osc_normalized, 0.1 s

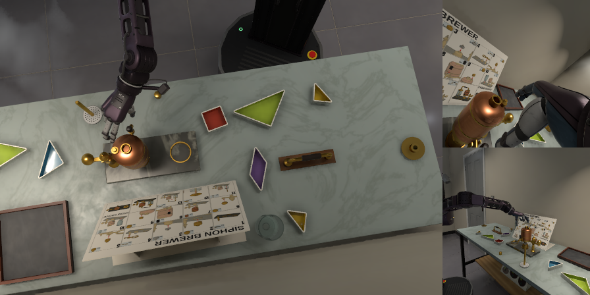R 688 -278 248, 33 -7 -94, 92 -19 34, 79, tips 13 -7 104, 20 85 105, 6 85 105, -9 34 55, -18 33 50. Base. Camera 815 53 1266, -16 -6 -98, -36 93 0

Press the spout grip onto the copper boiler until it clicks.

[0.007, 0.002, 0.003, -0.006, -0.040, 0.076, -0.96, 0.000, 0.000, 0.000, 0.000, 0.000, 0.000, 0.000, 0.000, 0.000, 0.000, 0.000, 0.000, 0.000, 0.000, 0.000, 0.000, 0.000, 0.000]
